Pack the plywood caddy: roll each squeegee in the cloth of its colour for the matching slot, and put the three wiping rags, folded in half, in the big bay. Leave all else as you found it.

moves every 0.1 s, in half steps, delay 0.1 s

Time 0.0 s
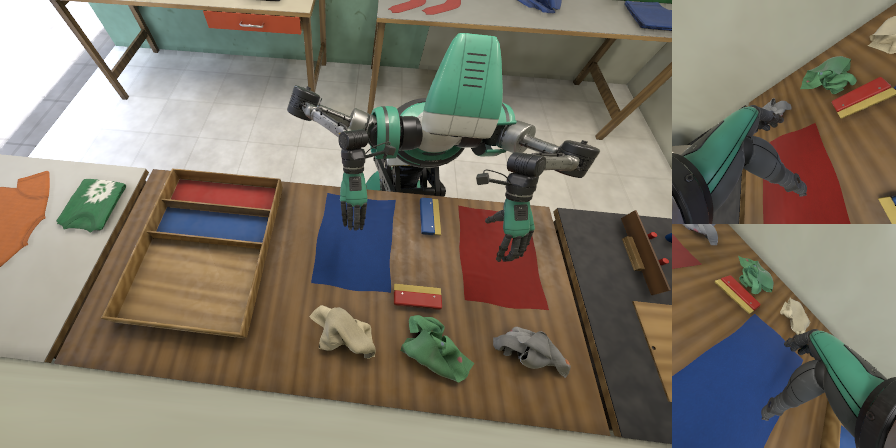C562 R512696369500600499506499400096t515488623i521606624m504606625r487607622l472604602e467675462 L607688340501600500493500600096t515512623i521394624m504394625r487393622l472396602e676673401

hold
R501496501 L501494501
R500486503e494496497 L500484503e496500496
R499474504e491488494 L499472504e493496496
R499462504497500500500e491474497 L499462504497500500500e492484500
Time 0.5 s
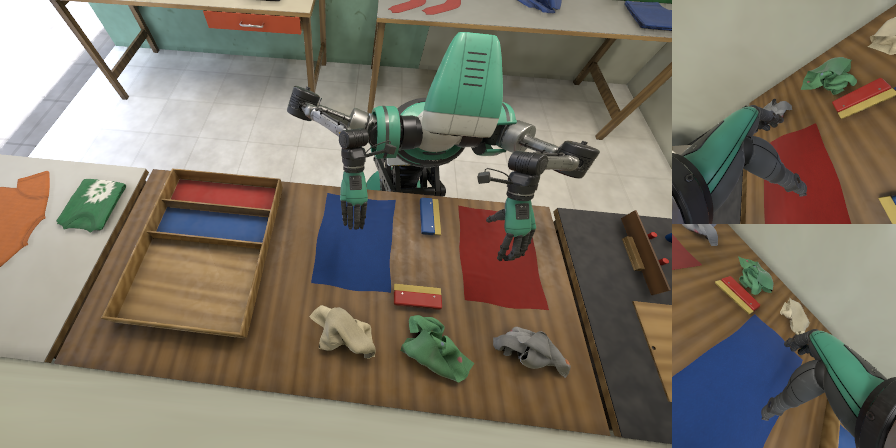C562 R512694369500600499507499400096t515488623i521606624m504606625r487607622l472604602e466674462 L607685341501600500493500600096t515512623i521394624m504394625r487393622l472396602e675673401

R499458504e493464499 L500458506e492474506
R503450503e494456497 L501450504e489466509
R501446501e497450497 L501446501e485464507
R500452500e497450500 L500452500e486466509
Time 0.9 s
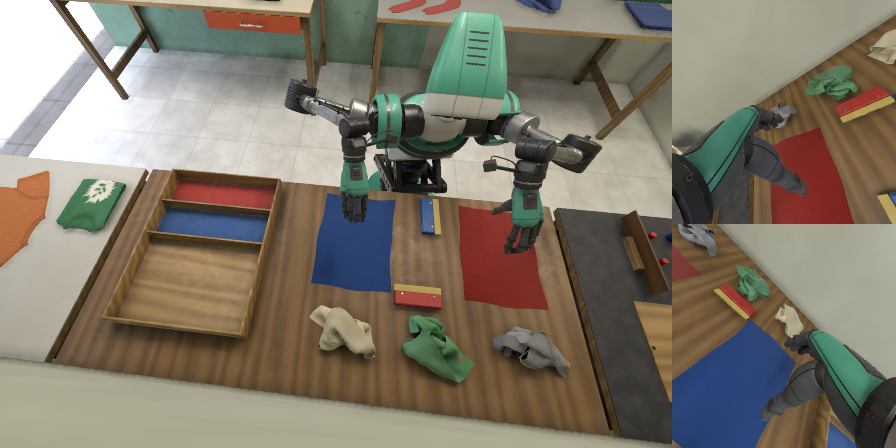C562 R512683370500600498507498400096t515488623i521606624m504606625r487607622l472604602e465665461 L607675342501600499493501600096t515512623i521394624m504394625r487393622l472396602e672666402

R500454500e499448504 L500454500e489462511
R500458500e499448507 L500458500e492462511
R499462501e499450507 L500462500e492464511
R500460500e499448507 L500462500e492464511
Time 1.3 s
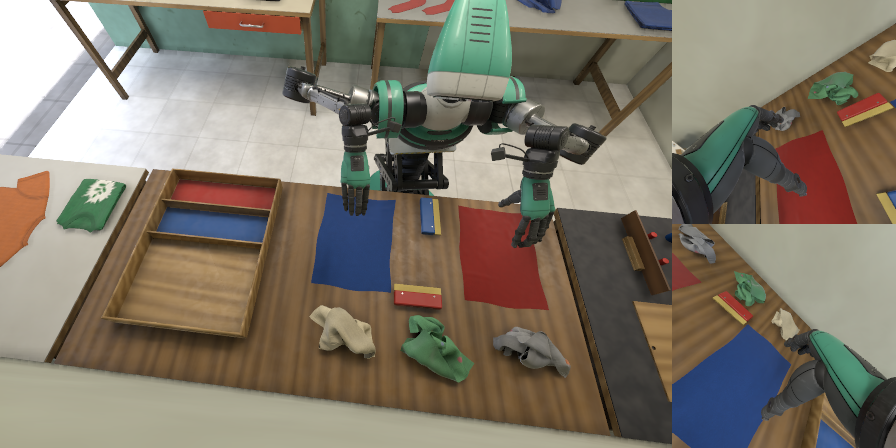C562 R512674370500600498507498400096t515488623i521606624m504606625r487607622l472604602e465654462 L607666341501600499493501600096t515512623i521394624m504394625r487393622l472396602e670658405

R500460500e500444508 L500460500e493462513
R500456500e502442510 L500458500e492462511
R500458500e502444510 L500458500e492462511
R500460500e502446507 L500460500e492464511
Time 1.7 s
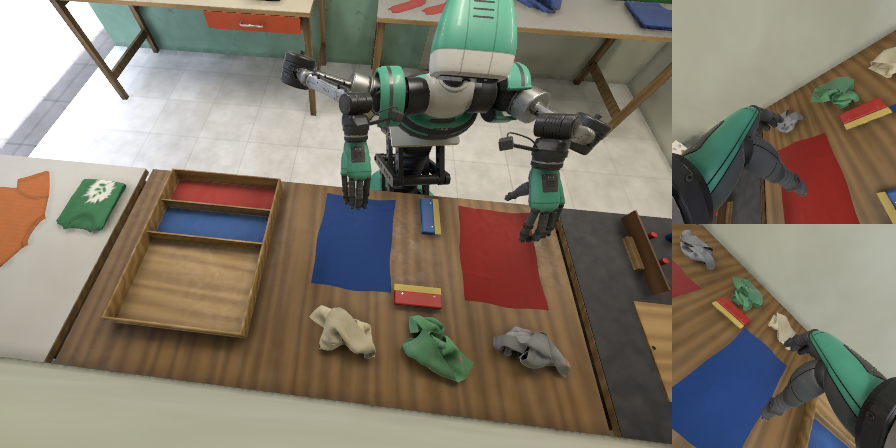C562 R512666370500600499507499400096t515488623i521606624m504606625r487607622l472604602e466642464 L607657341501600499494501600096t515512623i521394624m504394625r487393622l472396602e668650407

R500462500e502446507 L501462499e492462511
R500458500e503442508 L500458500e492462511
R501458501e503442508 L500458500e490462510
R501458499e504442507 L500458500e490462510
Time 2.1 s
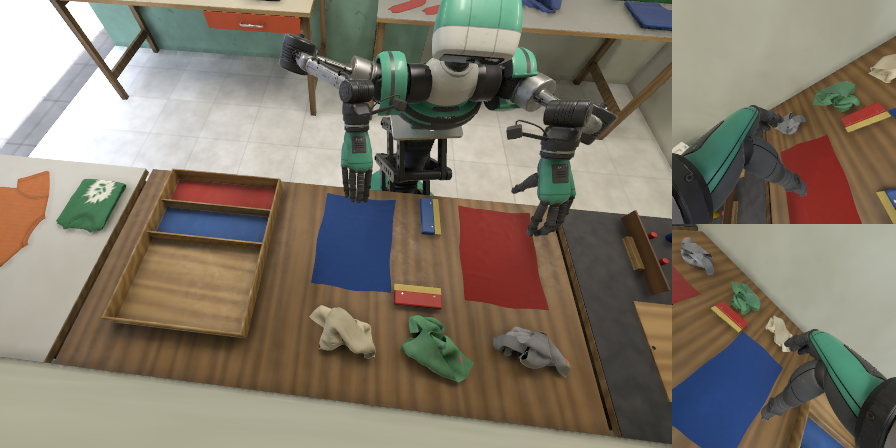C562 R512657370500600499507499400096t515488623i521606624m504606625r487607622l472604602e466630465 L607649341501600499493501600096t515512623i521394624m504394625r487393622l472396602e666643409

R501460499e503446506 L500462500e490464510
R500460500e503446506 L501462499e490464510
R500458500e503444506 L501458499e490462510
R500458500e504442504 L500456500e489460509
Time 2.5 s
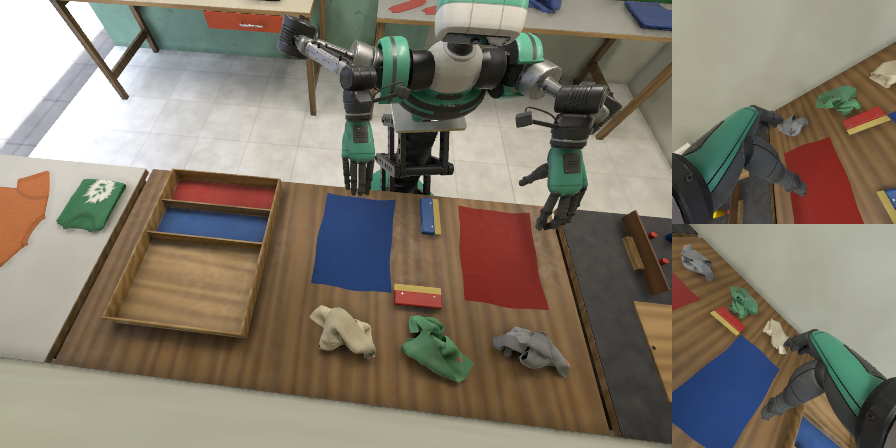C562 R512649370500600499507499400096t515488623i521606624m504606625r487607622l472604602e467619466 L607640341501600499493501600096t515512623i521394624m504394625r487393622l472396602e664635411

R500458500e504442504 L500458500e489462509
R500454497e504442504 L501456499e486460509
R500454497e504444501 L500458497e485462507
R501458499e504446501 L500460497501500501500e486464506
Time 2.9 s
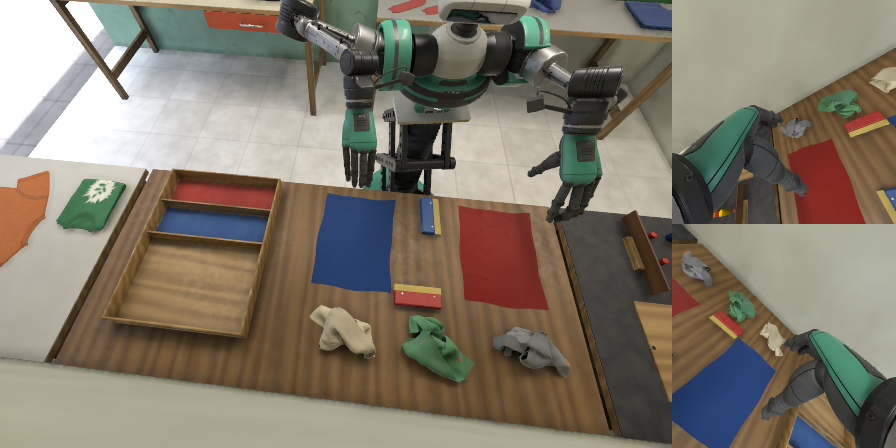C562 R512640370500600499507499400096t515488623i521606624m504606625r487607622l472604602e468607467 L607632341501600499493501600096t515512623i521394624m504394625r487393622l472396602e662627413

R500464500501500499500e501450501 L501466499e486470506
R500472500e500456500 L501472499e490476504
R500482500e500472500 L500482500e490488502
R501494499e500488497 L499494499501500499500e490500499
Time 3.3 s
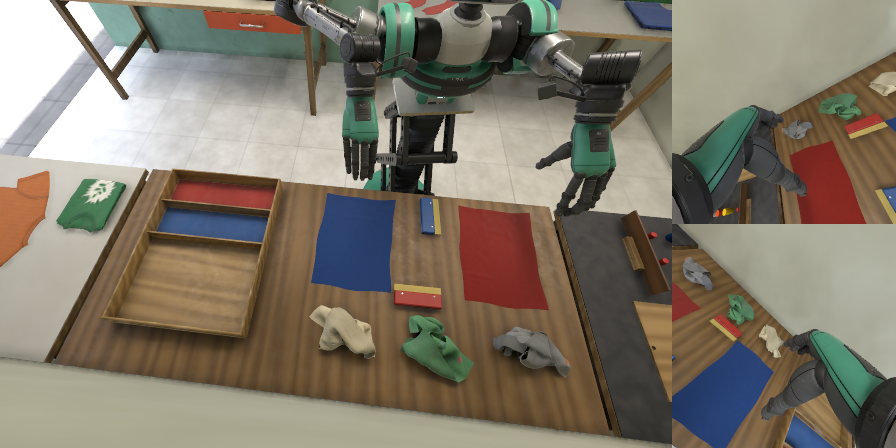C562 R512634369500600499507499400096t515488623i521606624m504606625r487607622l472604602e468598467 L607625341500600500493500600096t515512623i521394624m504394625r487393622l472396602e660622414

Re500502497 Le491506497
hold
hold
hold
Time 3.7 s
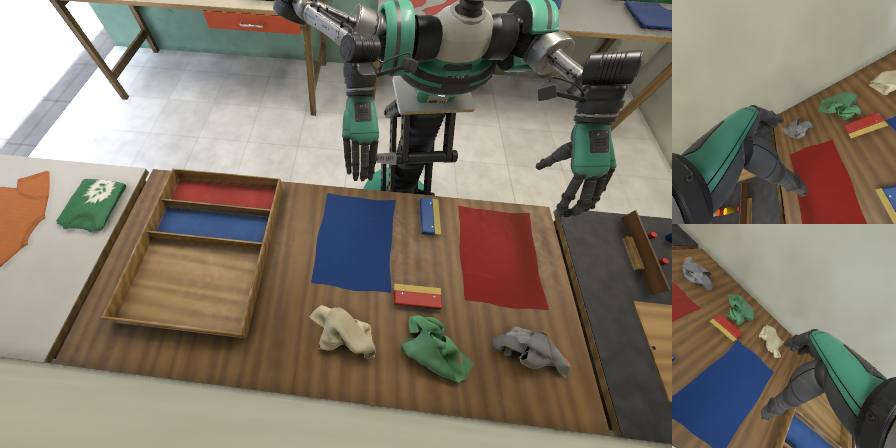C562 R512634369500600499507499400096t515488623i521606624m504606625r487607622l472604602e468598467 L607626340501600501493499600096t515512623i521394624m504394625r487393622l472396602e659623414

R500496503
B504499493
B512498479
B522497462
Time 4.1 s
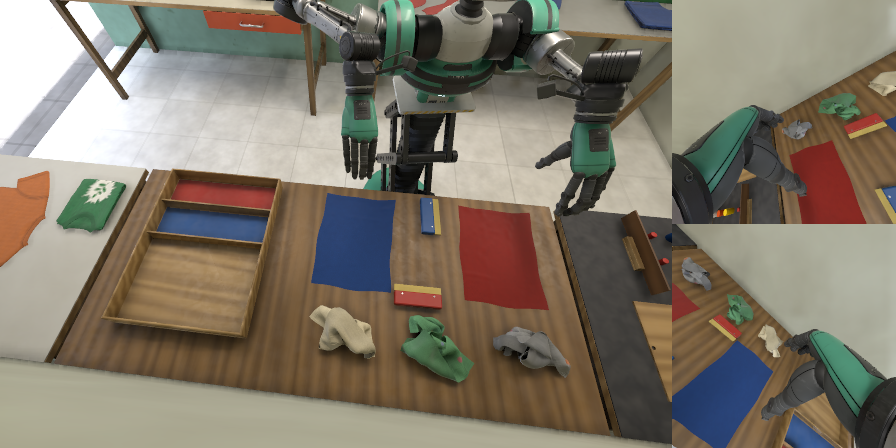C562 R509633370500600499504499400096t515488623i521606624m504606625r487607622l472604602e467598468 L604625339501600500496500600096t515512623i521394624m504394625r487393622l472396602e657623410

R496502490501500501500 B528496452
B529495450
L500502494 B525496457
B516497471
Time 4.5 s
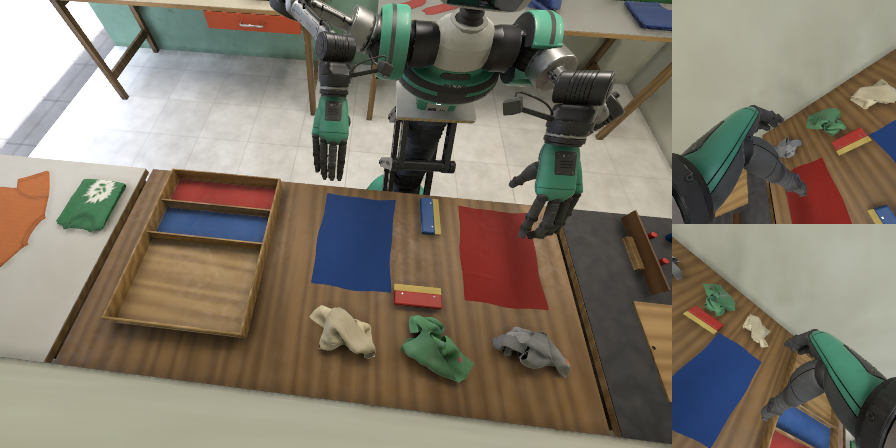C562 R492635368499600500491500400096t515488623i521606624m504606625r487607622l472604602e465598473 L582627325501600501509499600096t515512623i521394624m504394625r487393622l472396602e644623391

R503494511 B506499487
hold
hold
hold
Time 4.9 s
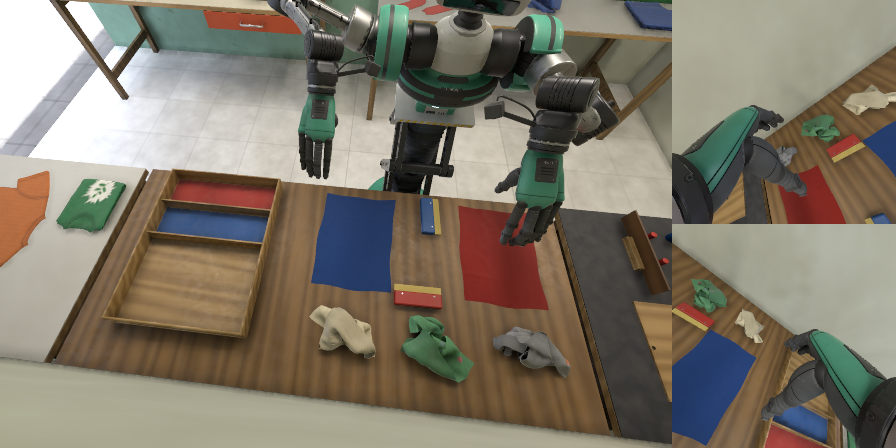C562 R490634371499600499489499401096t515488623i521606624m504606625r487607622l472604602e464598474 L579625325501600500511500599096t515512623i521394624m504394625r487393622l472396602e642622388

hold
hold
hold
hold
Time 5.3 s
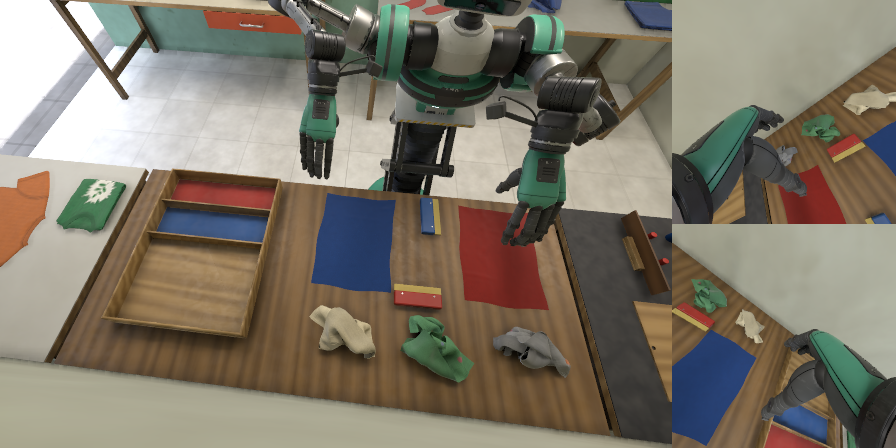C562 R489634370499600500489500401096t515488623i521606624m504606625r487607622l472604602e464598474 L578626324501600501511499599096t515512623i521394624m504394625r487393622l472396602e642623388

hold
hold
hold
R497502500
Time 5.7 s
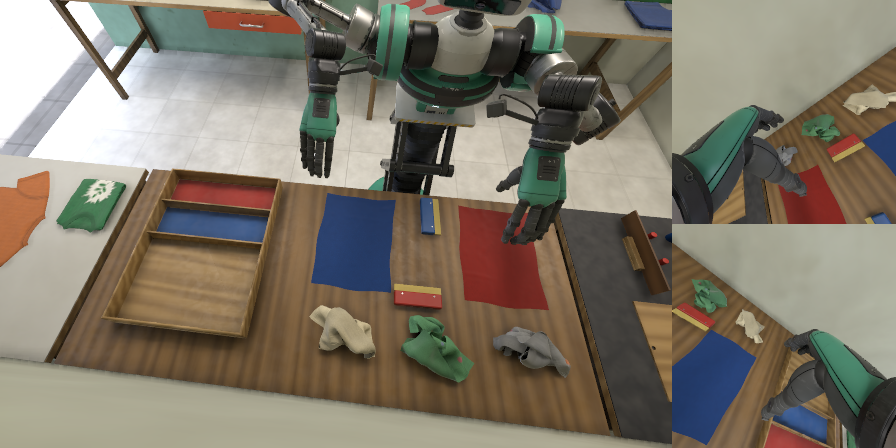C562 R490634370499600500489499401096t515488623i521606624m504606625r487607622l472604602e464598474 L579626325501600500511500599096t515512623i521394624m504394625r487393622l472396602e642623388

R490508502501500499500
R482520504
R473534507501498496500e487530507
R468550510504496493500e482544513
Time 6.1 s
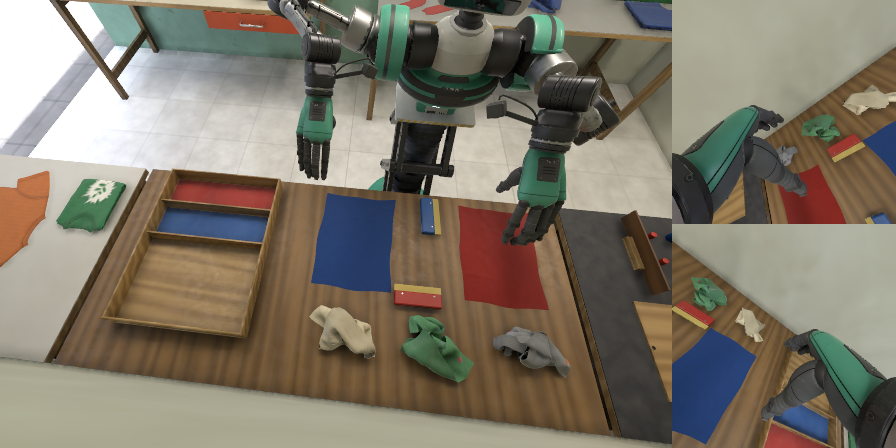C562 R486638371501600500489501401096t515488623i521606624m504606625r487607622l472604602e463601475 L579626325501600500511499599096t515512623i521394624m504394625r487393622l472396602e642623388

R465566510506494491500e479558510
R470584510506490491500e477572509
R485600510507484490500
R506614508507478487500e483596495
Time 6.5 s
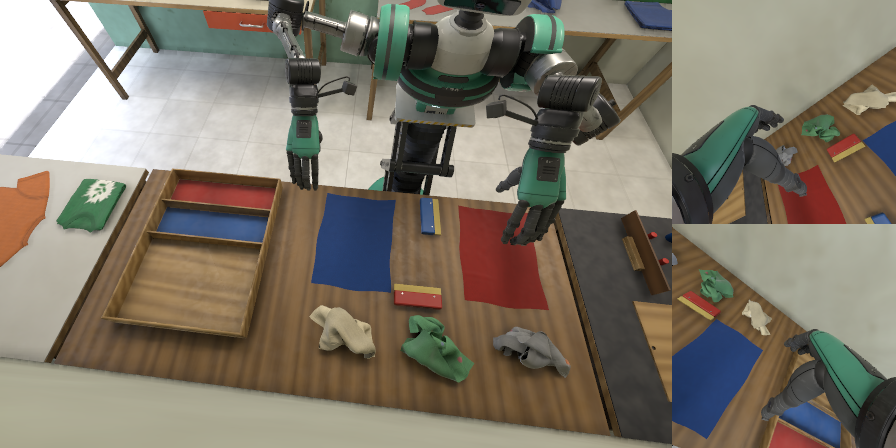C562 R481654373508600505497505400096t515488623i521606624m504606625r487607622l472604602e458616477 L578626325501600500511499599096t515512623i521394624m504394625r487393622l472396602e642622388

R530624504507472487500e487602485
R562628499507466487500e495606473
R593628496506458489500e504606462
R624620493503450489500e515606445
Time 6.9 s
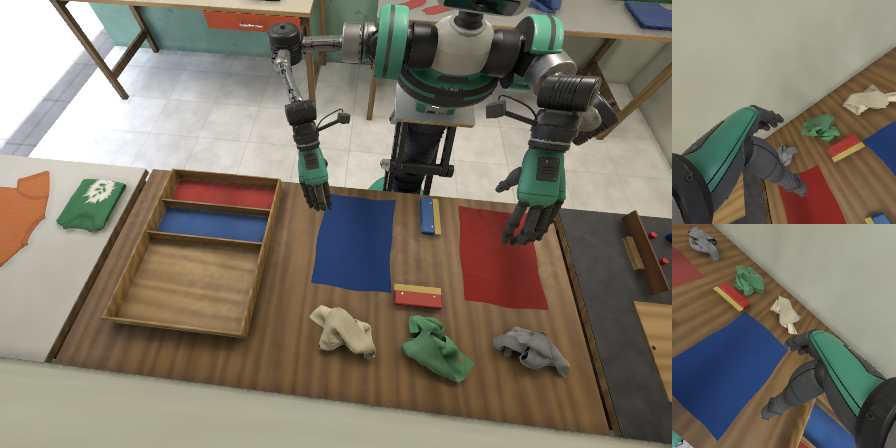C562 R492681373515598512521509403096t515488623i521606624m504606625r487607622l472604602e457637472 L578626325501600500511500599096t515512623i521394624m504394625r487393622l472396602e642622388

R650612495498444490500e525602437
R671596499494438492500e534590427
R683578508491434494500e541576420
R685560516489434497500e548562416
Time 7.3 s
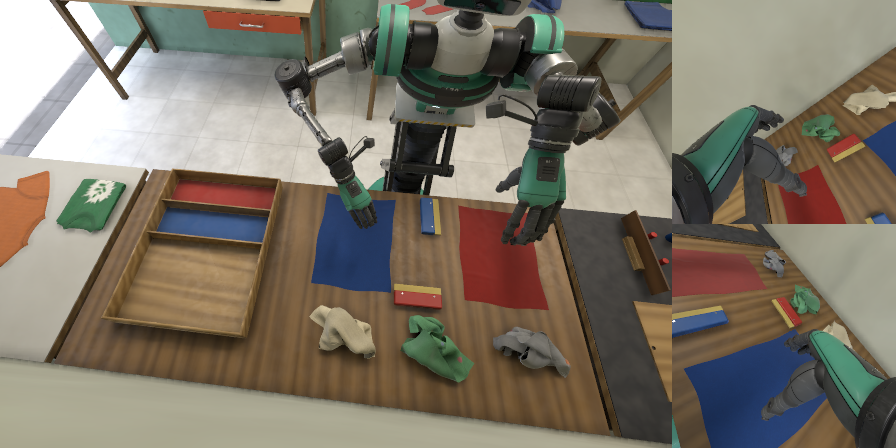C562 R526701373513598516561505421096t515488623i521606624m504606625r487607622l472604602e464656457 L578626325501600500511500599096t515512623i521394624m504394625r487393622l472396602e642622388

R681548526487434499500e553550417
R669536536483436500500e554536422
R652528542482438502500e553526429
R629522545483444503500e550516434
